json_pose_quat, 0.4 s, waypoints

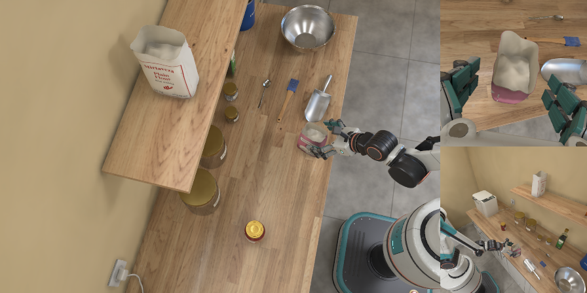R 499 -232 122, 67 -26 -70, -36 -93 0, 105. Camera 582 338 1398, 19 -33 -92, -96 -26 -10
{"arm": {"position": [0.499, -0.232, 0.122], "rotation": [0.071, 0.907, -0.168, 0.380], "gripper": 0.105}}

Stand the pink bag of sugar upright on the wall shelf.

{"arm": {"position": [0.521, -0.241, 0.096], "rotation": [0.069, 0.907, -0.171, 0.378], "gripper": 0.065}}
